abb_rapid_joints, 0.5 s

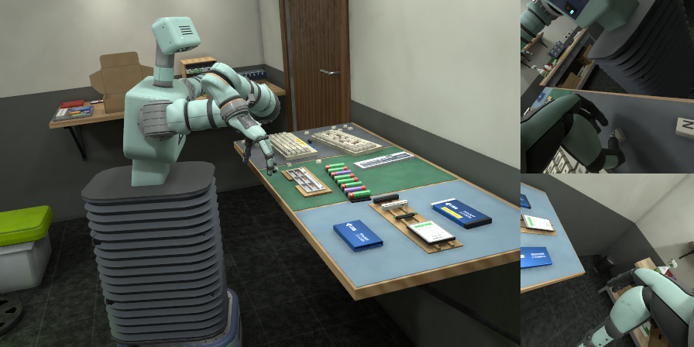R joints 103 24 81 111 -30 -115 -17, 380 -590 1052, 0 0 -100, 60 -80 0, 81, tips 13 -10 103, 18 89 104, 3 90 105. L joints 23 88 -19 118 144 -85 -53, 360 302 838, 0 0 -100, 26 97 0, 12, tips 15 -22 91, 14 -57 92, 5 -37 62. Torso joints 169. Base. Camera 405 -1626 1413, -2 94 -35, 100 -1 -9
T_ROB_R: MoveAbsJ [102.9,24.1,81.4,111.2,-30.4,-114.6,-17.4], vmax, fine, tool0;
T_ROB_R: g_MoveTo 80.6;
T_ROB_R: Set_thumb [12.7,-10.3,103.3];
T_ROB_R: Set_index [17.8,89.0,104.3];
T_ROB_R: Set_middle [3.4,89.6,105.3];
T_ROB_L: MoveAbsJ [22.8,87.8,-19.0,118.3,144.0,-84.7,-52.9], vmax, fine, tool0;
T_ROB_L: g_MoveTo 12.2;
T_ROB_L: Set_thumb [14.6,-22.0,90.6];
T_ROB_L: Set_index [14.2,-56.8,91.8];
T_ROB_L: Set_middle [5.5,-36.8,62.5];
Set_torso [168.8];
Set_base [0.0,0.0,0.0];

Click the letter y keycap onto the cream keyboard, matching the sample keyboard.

T_ROB_R: Set_thumb [12.6,-10.3,103.3];
T_ROB_L: MoveAbsJ [22.4,86.0,-20.1,117.7,141.5,-84.1,-53.5], vmax, fine, tool0;
T_ROB_L: g_MoveTo 3.2;
T_ROB_L: Set_thumb [14.6,-27.0,90.6];
T_ROB_L: Set_index [14.9,-47.9,91.9];
T_ROB_L: Set_middle [5.5,-36.8,62.6];
Set_base [0.0,0.1,0.0];
